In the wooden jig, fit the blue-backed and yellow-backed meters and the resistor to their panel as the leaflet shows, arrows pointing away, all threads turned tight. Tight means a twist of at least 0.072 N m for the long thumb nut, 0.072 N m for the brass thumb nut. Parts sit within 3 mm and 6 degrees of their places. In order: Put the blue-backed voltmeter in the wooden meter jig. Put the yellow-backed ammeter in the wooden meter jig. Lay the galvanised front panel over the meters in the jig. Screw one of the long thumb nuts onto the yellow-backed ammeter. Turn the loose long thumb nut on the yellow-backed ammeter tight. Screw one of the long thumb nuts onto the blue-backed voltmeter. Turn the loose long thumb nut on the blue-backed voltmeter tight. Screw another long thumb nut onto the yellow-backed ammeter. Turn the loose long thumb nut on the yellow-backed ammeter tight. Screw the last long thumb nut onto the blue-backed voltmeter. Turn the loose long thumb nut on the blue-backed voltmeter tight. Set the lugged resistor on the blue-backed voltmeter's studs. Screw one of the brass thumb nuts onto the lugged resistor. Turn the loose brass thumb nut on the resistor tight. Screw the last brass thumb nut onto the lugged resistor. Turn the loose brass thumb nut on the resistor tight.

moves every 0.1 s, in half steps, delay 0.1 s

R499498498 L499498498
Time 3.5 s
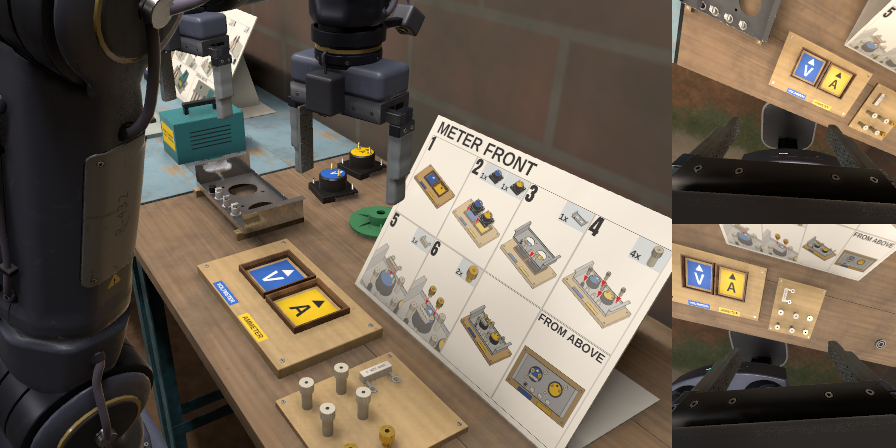C530 R503577402500600500577500436110e469514331 L451578466500600500577500436110e376515443

B503503496
B510512485
B520523470
B530533456
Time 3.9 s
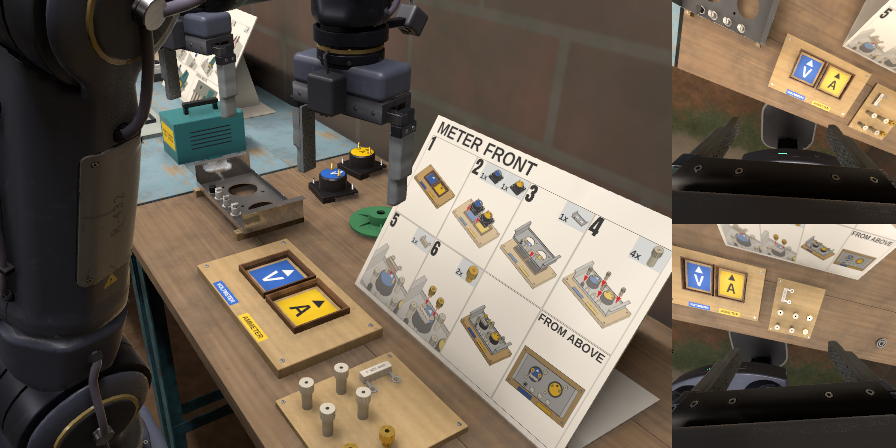C530 R503577402500600501575501434110e468514332 L453578467500600500575500434110e377515445

B537540445
B541544440
R499500499 L499500499 B543546437
B541544440
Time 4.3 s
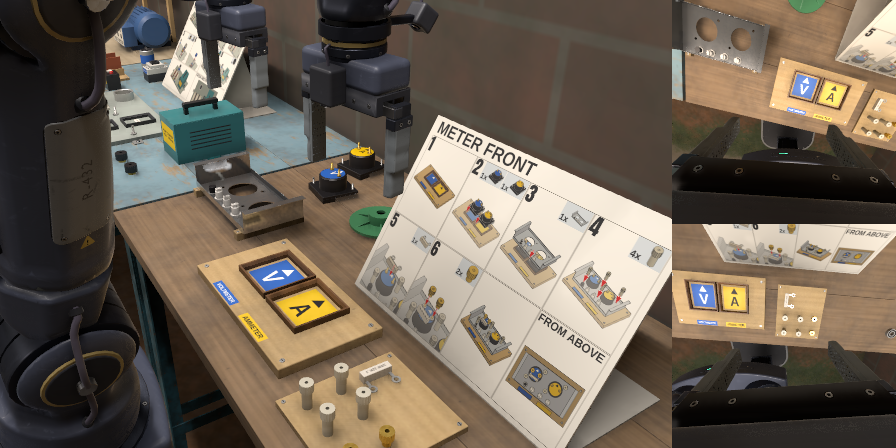C530 R505577408500600500564500423110e459514343 L465578480500600500564500423110e386515468

B534538449
B527530460
B517519474
hold
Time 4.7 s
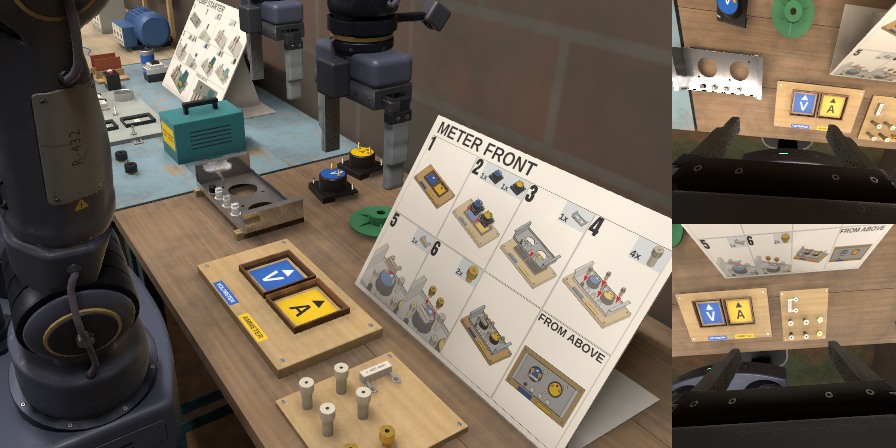C530 R507577413500600500553500415110e452514355 L477578490500600500553500415110e398515490

hold
hold
hold
hold
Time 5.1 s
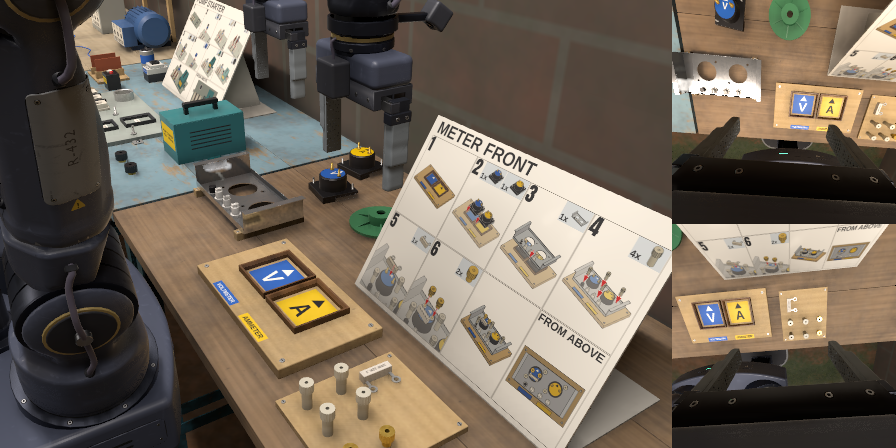C530 R507577412500600500552500415110e451514357 L478578490500600500552500415110e400515492

hold
hold
R497500498 L499500502500500500480
R497512493 L501508513
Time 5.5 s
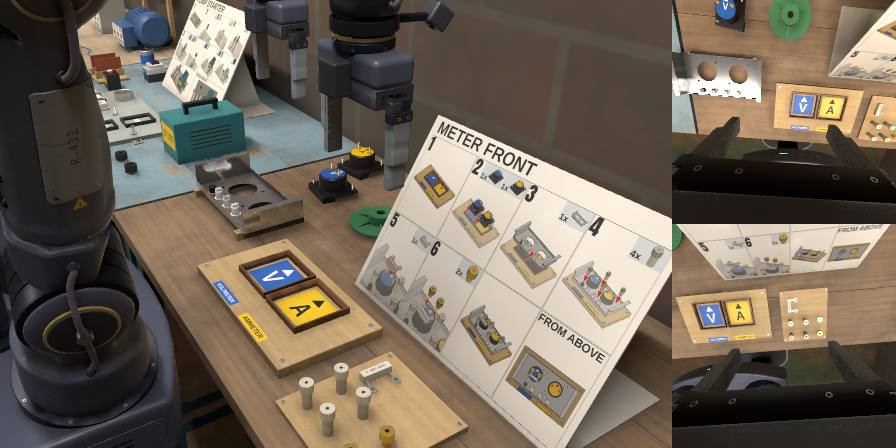C530 R507577413500600500552500415110e452514357 L478578490500600500552500415110e400515492

R499526487 L507520529500502500500
R501550474 L514536551500504500500
R502570465 L521550568500504500500
R502586458 L525560583501504498500
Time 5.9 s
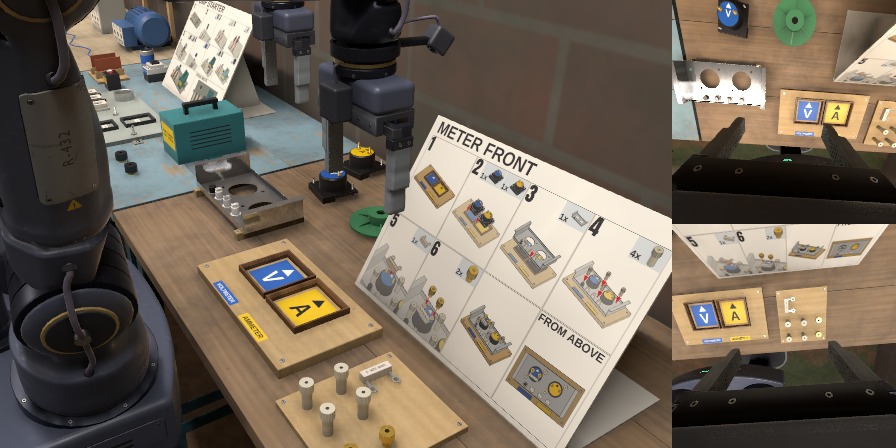C530 R507585409500600500552500415110e451514356 L481584498499600500551500414091e402516494

R502590455 L526564589501506498500
R500590454 L526564589501506498500
R500590454 L526564589500506500500
R502586455 L526564589500504500500
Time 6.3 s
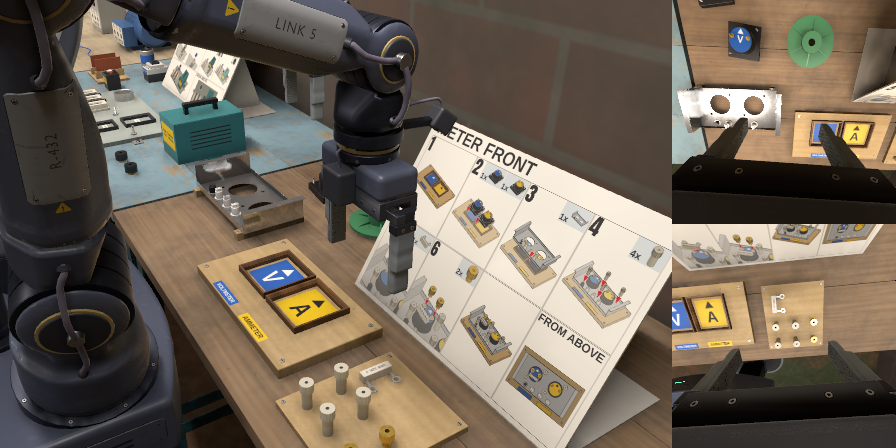C530 R508603400500600500552500415110e450514356 L487597516500600500547500412090e410521500

R501578460 L526562586501504498500
R500560468 L526562586501506498500
R499538480 L526562586501506498500
R500518490 L526566589501506498500
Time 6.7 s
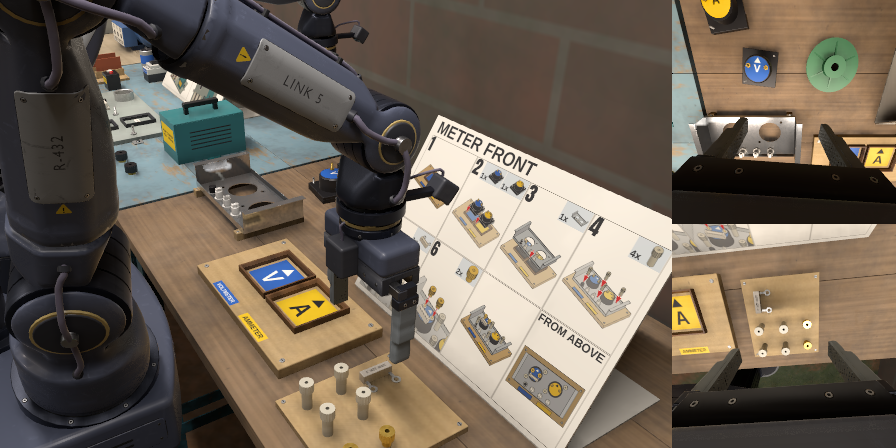C530 R509618392500600500552500415110e454515357 L493610534500600500544500410090e420530507

L525566583
L522572574501504498500
L516576557501504498500
L509566536
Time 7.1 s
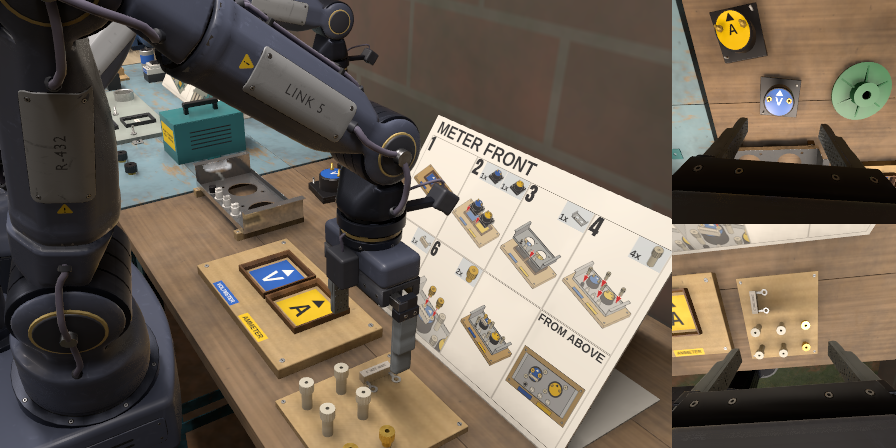C530 R509620392500600500552500415110e455515357 L498625550500600500541500409090e429543515

L504544515
L501522503
hold
L498498499500500500500
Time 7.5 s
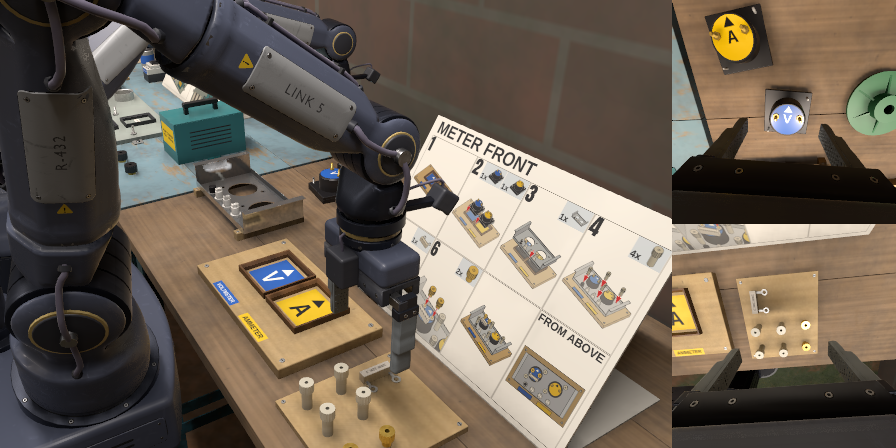C530 R509620392500600500552500415110e455515357 L499634554500600500540500409090e433550519

hold
hold
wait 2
L497498498
R496498499
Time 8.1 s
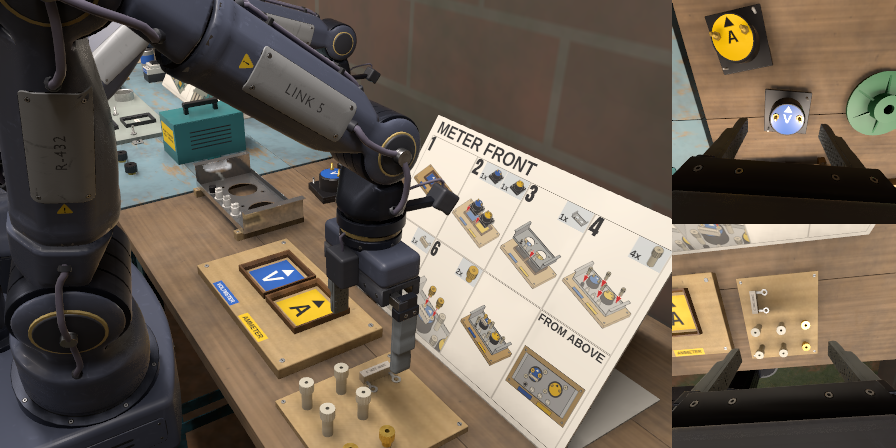C530 R509620392500600500552500415110e455515357 L499633554500600500540500409090e433550519

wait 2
L498498499
hold
L496502495500500500488
L494510491
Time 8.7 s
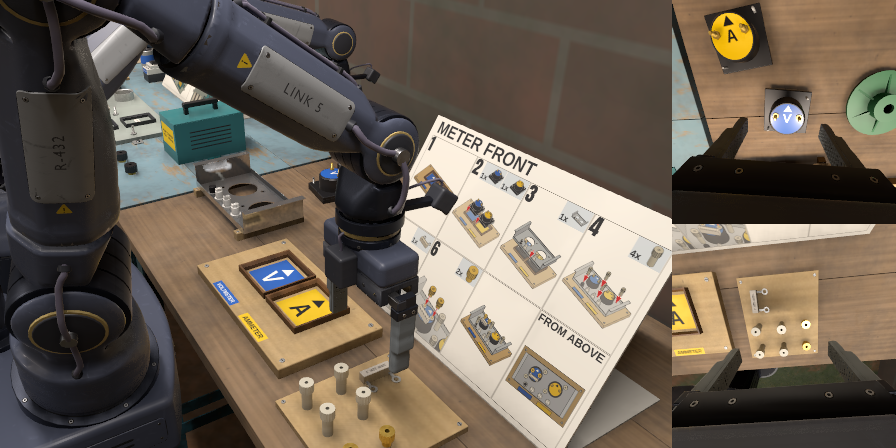C530 R508620392500600500552500415110e455515357 L499633553500600500540500409090e432550518

L495526489
L496544492500498500500
L496554495
L497552498
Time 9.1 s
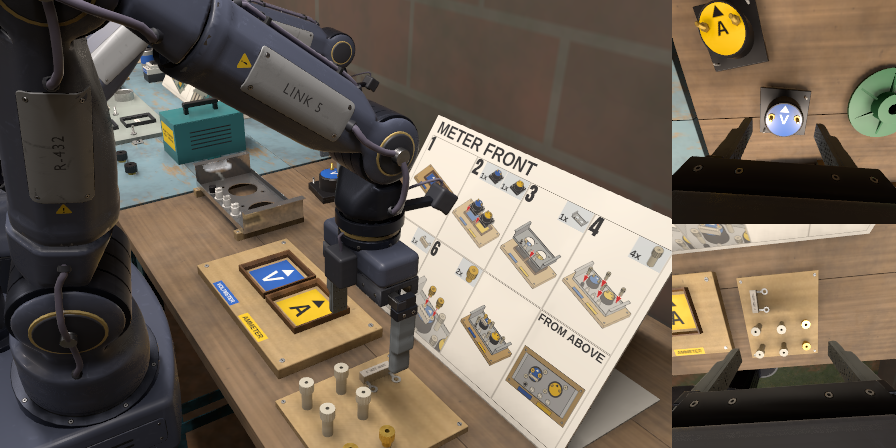C530 R508620392500600500552500415110e455515357 L498639552500600500541500409078e433551519

L498540499
L497526501
L498512499
L498504499
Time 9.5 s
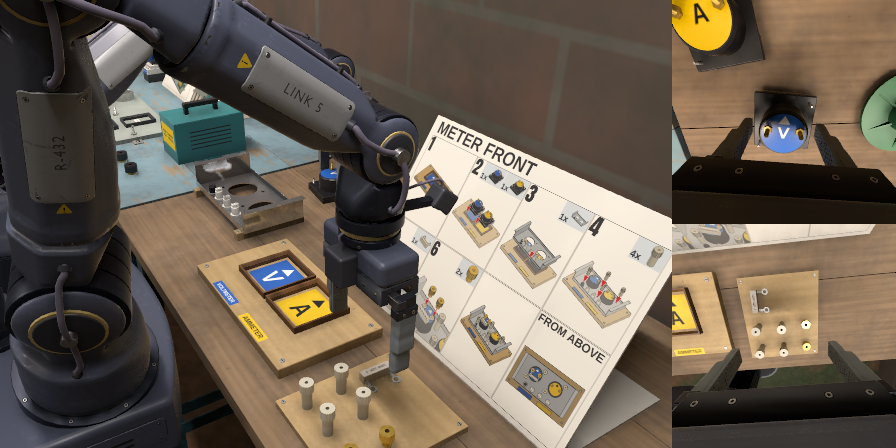C530 R508620392500600500552500415110e455515357 L498647551500600500541500409078e435555520

hold
L497498501500500500460
L497498501500500500460
L500498500500500500460
hold
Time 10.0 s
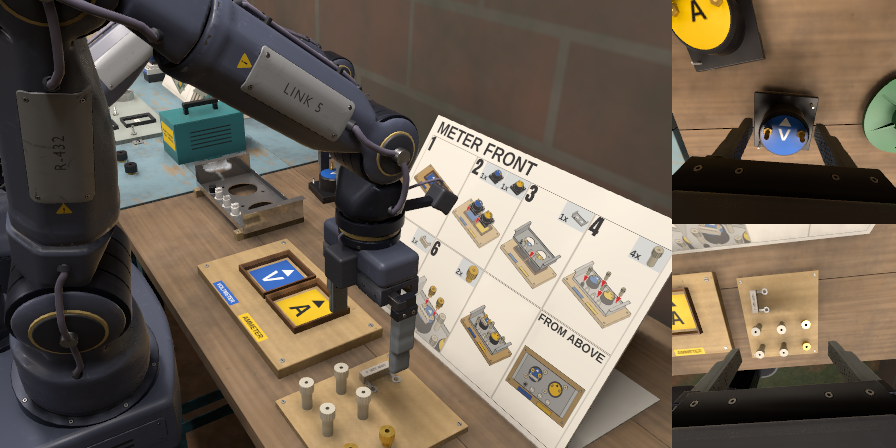C530 R508620392500600500552500415110e455515357 L498648552500600500541500409078e435555520

L498498499500500500460
L498498499501500498460
L498498499501500498490
L498500499500500500490
